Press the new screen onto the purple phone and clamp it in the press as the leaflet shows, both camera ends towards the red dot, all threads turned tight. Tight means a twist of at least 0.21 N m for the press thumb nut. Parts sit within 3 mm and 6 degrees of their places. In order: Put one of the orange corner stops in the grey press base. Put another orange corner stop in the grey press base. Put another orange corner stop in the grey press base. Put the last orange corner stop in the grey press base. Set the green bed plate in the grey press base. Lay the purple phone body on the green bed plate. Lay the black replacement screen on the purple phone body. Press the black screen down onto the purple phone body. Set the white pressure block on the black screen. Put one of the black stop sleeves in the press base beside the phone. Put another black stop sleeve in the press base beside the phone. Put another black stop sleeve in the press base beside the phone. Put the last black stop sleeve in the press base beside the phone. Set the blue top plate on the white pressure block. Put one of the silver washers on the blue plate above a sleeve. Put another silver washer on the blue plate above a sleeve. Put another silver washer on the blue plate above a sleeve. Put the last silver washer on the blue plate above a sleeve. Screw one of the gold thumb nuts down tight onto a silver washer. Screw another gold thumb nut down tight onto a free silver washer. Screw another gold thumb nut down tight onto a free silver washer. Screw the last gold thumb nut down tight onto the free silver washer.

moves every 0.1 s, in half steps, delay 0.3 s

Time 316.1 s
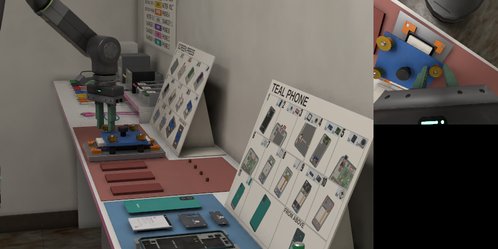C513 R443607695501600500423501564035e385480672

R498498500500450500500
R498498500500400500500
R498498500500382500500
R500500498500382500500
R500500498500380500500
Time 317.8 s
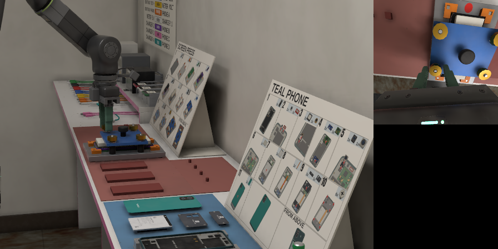C513 R443607695500600500562500422035e385480672

R498498498500380500500
R498498498500380500500
R500498498500382500500
R500500500500382500500
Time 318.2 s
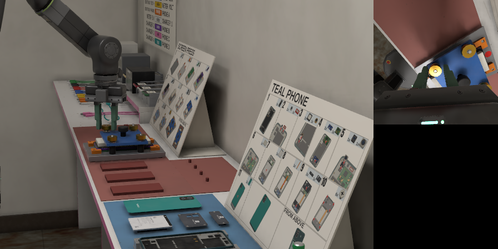C513 R443607695500600500600500500035e385480672

R498500500500380498500
R498498498500380498500
R500498498500380500500
R500498498500380500500
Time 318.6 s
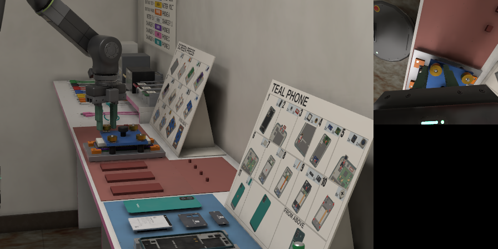C513 R443607695500600500563500578035e385480672

R500500500500390500465
R498498500500432500500
R498498500500474500500
hold
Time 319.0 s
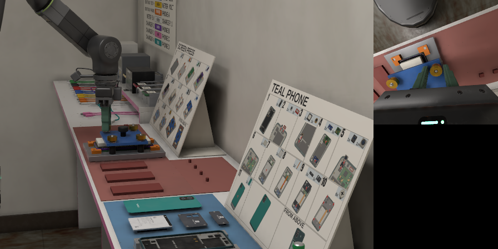C513 R443607695500600500479500598035e385480672

hold
hold
hold
hold
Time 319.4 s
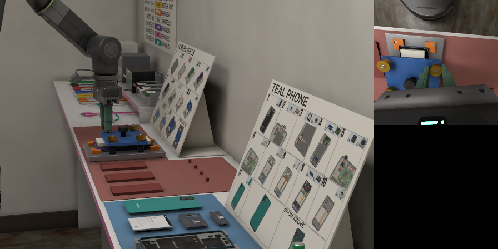C513 R443607695500600500460500591027e385480672

R497498496
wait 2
R497498496500550500500
R497498496500600500500
R497498496500620500500
R497498496500620500500
R498498498500620500500
R498498498500622500500
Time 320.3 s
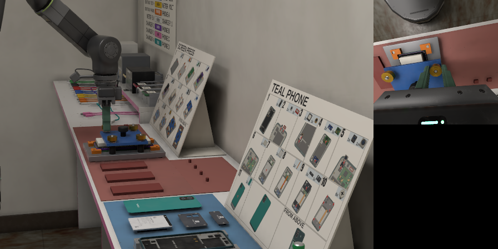C513 R443607695500600500505500600027e385480672

R498498498502622500500
R497498496502620500500
R497498496500618500500
R498498498500618500500
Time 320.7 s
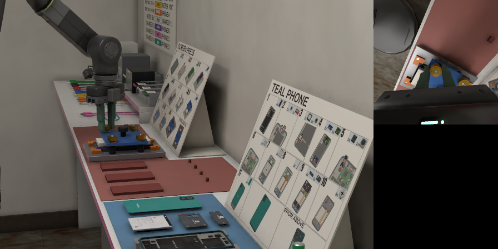C513 R443607695500600500582500558027e385480672

R498498498500620500500
R498498498500620500500
R498498498500620500500
R498498498500620500500
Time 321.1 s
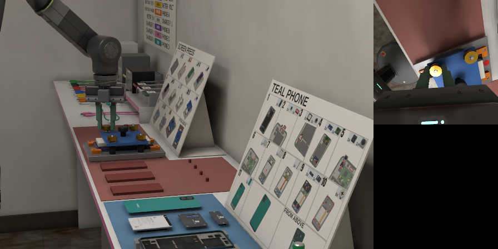C513 R443607695500600500596500473027e385480672

R498498498500620500500
R497498496500620500500
R497498496500620500500
R497498496500620500500
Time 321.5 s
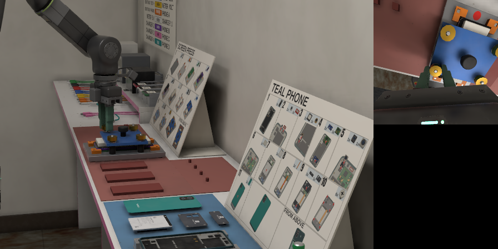C513 R443607695500600500539500408027e385480672

R497498496500618500500
R497498496500618500500
R497498496500620500500
R497498496500620500500
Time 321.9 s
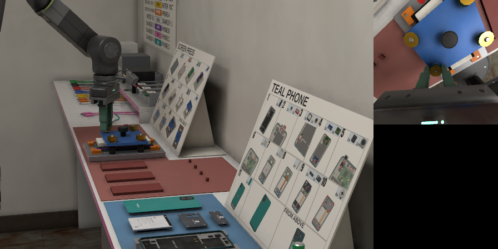C513 R443607695500600500452500412027e385480672

R497498496500620500500
R497498496500620500500
R497498496500620500500
R497498496500612500510
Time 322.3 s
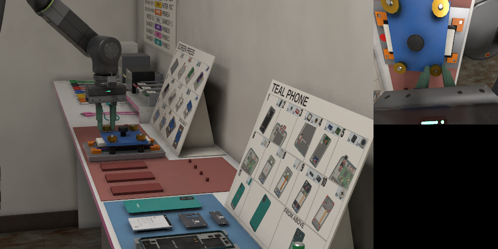C513 R443607695500600500402500482027e385480672

R497498496500570500509
R497498496500526500500
hold
hold
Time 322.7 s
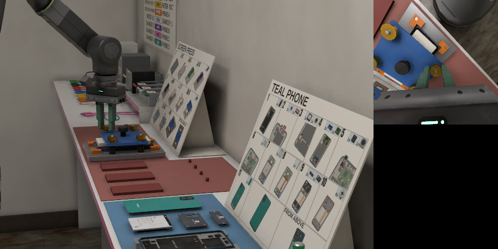C513 R443607695500600500420500560027e385480672

hold
hold
hold
R498500500500450500500
R498500500500400500500
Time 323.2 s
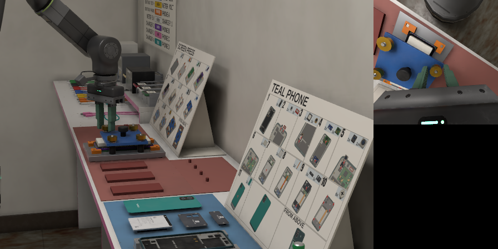C513 R443607695500600500423500564036e385480672

R500498498500382500500
R500498498500380500500
R500498498500380500500
R498500500500380500500
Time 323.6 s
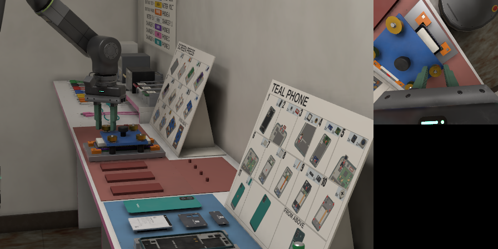C513 R443607695500600500401500511036e385480672

R498500498500382500500
R500498498500382500500
R500498498500380500500
R500498500500380500500
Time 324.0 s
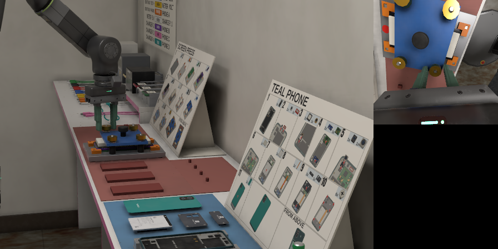C513 R443607695500600500429500429036e385480672

R498500500500380500500
R498500498500380500500
R498498498500382500500
R500498498500382500500
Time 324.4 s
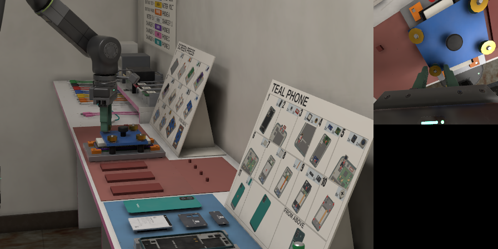C513 R443607695500600500511500401036e385480672

R500498500500380500500
R500500500500380500500
R498500498500380500500
R498498498500380500500
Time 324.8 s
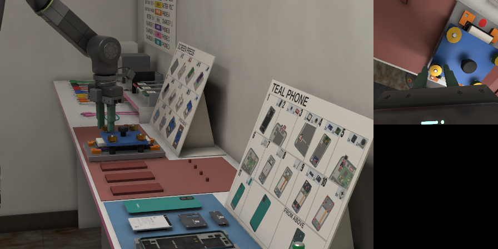C513 R443607695500600500584500446036e385480672

R500498498500382500500
R500498500500382500500
R498500500500380498500
R498500498500380498500
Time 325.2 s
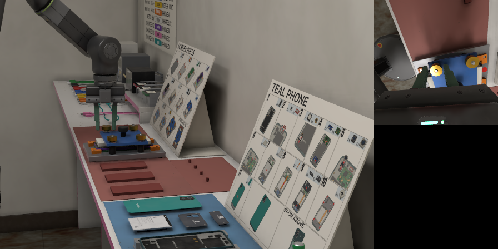C513 R443607695500600500595500532036e385480672

R498498498500380500500
R500498498500382500500
R500498500500382500500
R500500498500388500465
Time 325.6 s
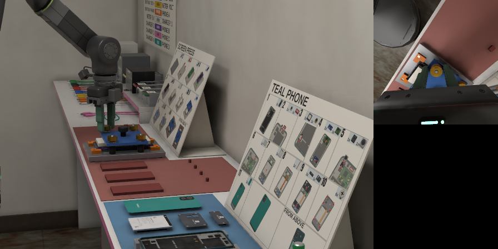C513 R443607695500600500534500594036e385480672

R500500498500430500500
R498498498500474500500
R498498500
hold
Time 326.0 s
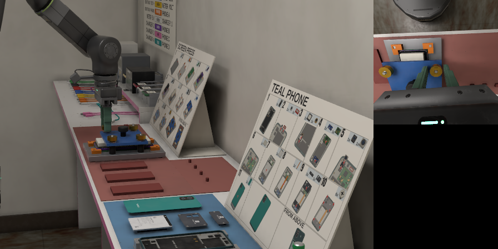C513 R443607695500600500462500592036e385480672

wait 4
R500500498
hold
hold
R502502498500550500500
R502502498500600500500
R502502498500620500500
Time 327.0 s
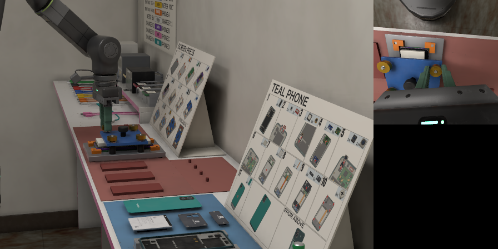C513 R443607695500600500460500592026e385480672

R502502498500620500500
R502502498500620500500
R501502496500622498500
R499502496500622498500
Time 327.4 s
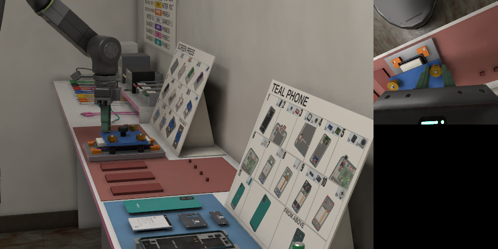C513 R443607695500600500528500596026e385480672

R499502496500620500500
R498500498500620502500
R500500498500620500500
R500500498500620500500
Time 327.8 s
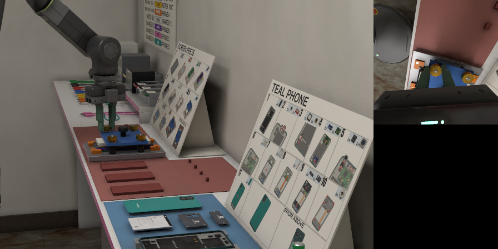C513 R443607695501600500592499538025e385480672

R500500498500620502500
R500500498500620500500
R500500498500620500500
R500500498502620500500
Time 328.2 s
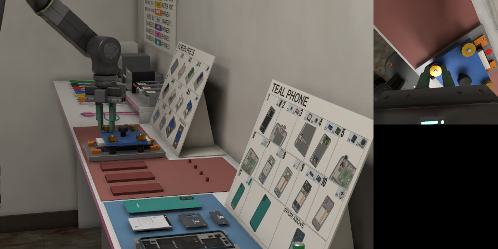C513 R443607695500600500588500452025e385480672

R500500498502620500500
R500500498500620500500
R500500498500618500500
R500500498500618500500
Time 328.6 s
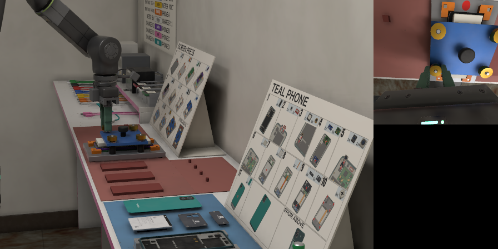C513 R443607695500600500517500401025e385480672

R499500496500620500500
R499500496500620500500
R499500496500620500500
R499500496500620500500
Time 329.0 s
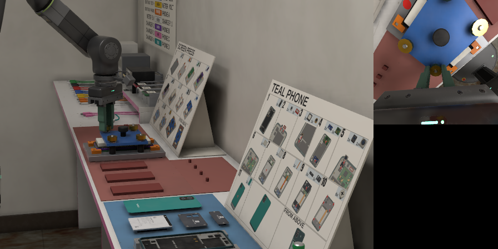C513 R443607695500600500434500425025e385480672

R499500496500620500500
R499502496500620500500
R499502496500610498510
R497500496500570498500
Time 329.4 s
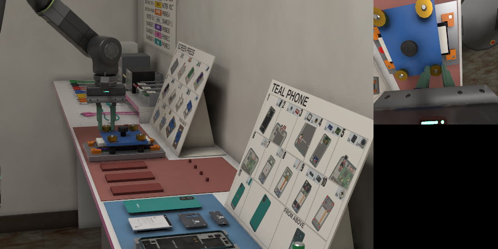C513 R443607695500600500400500505025e385480672

R497500496500526500500
R500500498
hold
hold
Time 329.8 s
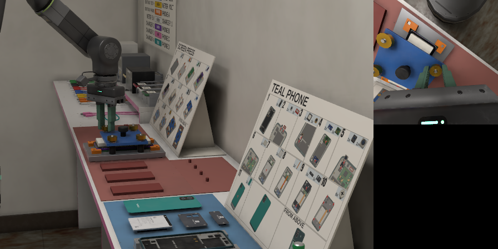C513 R443607695500600500423500564035e385480672

hold
hold
R498498500500450500500
R498498500500400500500
R500500498500382500500
